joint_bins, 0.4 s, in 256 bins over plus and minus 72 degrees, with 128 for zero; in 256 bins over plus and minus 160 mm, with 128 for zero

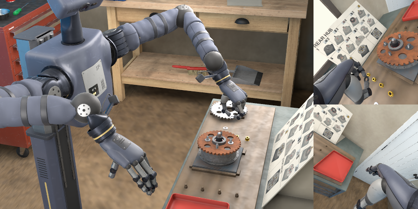R joints 5 107 4 118 -89 58 -147, 468 -396 1106, 0 0 -100, 100 0 0, 96, tips 15 -12 123, 21 106 124, 4 106 125, -13 107 122, -28 104 102. L joints 107 60 -118 112 66 -45 45, 549 236 959, 1 0 -100, -95 32 0, 6, tips 18 -32 107, 18 -61 108, 7 -45 65, -10 -42 57, -22 -42 52. Torso joints 692. Base. Camera 939 -1207 1826, -38 79 -48, 91 42 -4

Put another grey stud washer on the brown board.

128 128 128 128 128 128 128 255 128 128 128 128 128 128 128 128 128 128 128 128 128 128 128 116 136 125 121 123 142 119 5 127 128 128 128 129 127 128 128 127 128 128 128 128 128 128 128 128 128 128
